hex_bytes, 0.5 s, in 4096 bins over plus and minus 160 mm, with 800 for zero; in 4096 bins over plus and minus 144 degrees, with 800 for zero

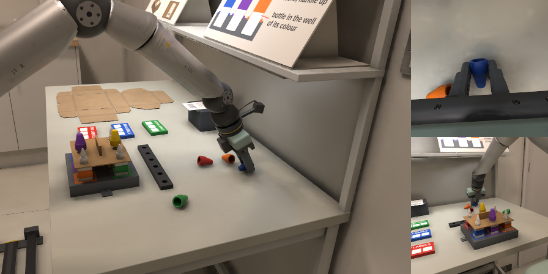R 136 447 875, 43 89 16, 35 0 -94, 25. Base. Camera 465, 2 39 92, 100 -5 0

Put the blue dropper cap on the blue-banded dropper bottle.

80B7E66E27ED8017DEDC4800800800
